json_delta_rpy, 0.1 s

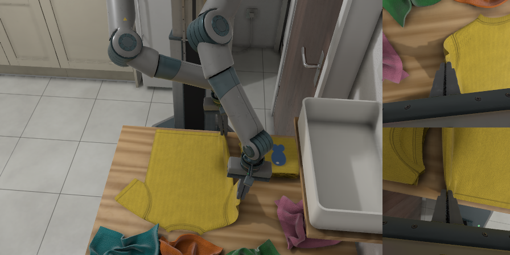R 361 208 39, -1 11 -99, 12 -99 -11, 3. L 669 310 84, 1 -9 -100, 12 -99 9, 2. Base. Camera 1395 308 1184, -66 -15 -74, -21 98 -1

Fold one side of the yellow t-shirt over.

{"right": {"position": {"x": 0.3, "y": -4.9, "z": 1.8}, "rotation": {"roll": 1.1, "pitch": 0.1, "yaw": 0.0}, "grip": 0.01}, "left": {"position": {"x": 2.3, "y": -15.0, "z": 5.1}, "rotation": {"roll": -1.0, "pitch": -0.1, "yaw": -0.1}, "grip": 0.01}}
